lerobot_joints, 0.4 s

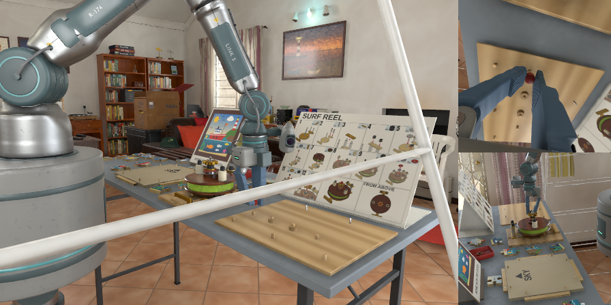R joints 29 44 110 6 23 55, 496 -248 846, 6 1 -100, 100 2 6, 16. Torso joints 226. Base. Camera -56 -884 1111, 58 80 -16, 81 -59 1
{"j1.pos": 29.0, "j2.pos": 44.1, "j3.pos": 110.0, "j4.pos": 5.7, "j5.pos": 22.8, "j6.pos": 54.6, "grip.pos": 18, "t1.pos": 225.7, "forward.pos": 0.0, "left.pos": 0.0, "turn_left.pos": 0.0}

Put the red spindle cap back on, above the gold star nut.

{"j1.pos": 24.1, "j2.pos": 32.6, "j3.pos": 114.4, "j4.pos": 3.8, "j5.pos": 29.8, "j6.pos": 61.4, "grip.pos": 0, "t1.pos": 225.8, "forward.pos": 0.1, "left.pos": 0.2, "turn_left.pos": 0.0}
